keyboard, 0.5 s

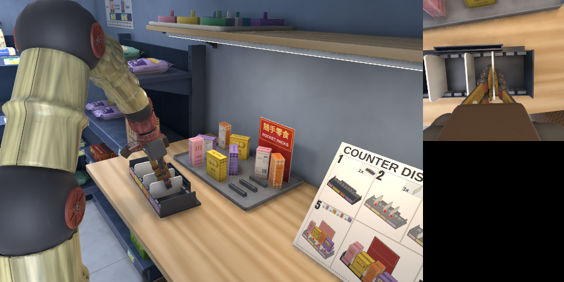R -135 510 839, 24 96 15, 52 1 -85, 3. Base. Camera 565, 1 39 92, 100 -2 0

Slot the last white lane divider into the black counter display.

> z14
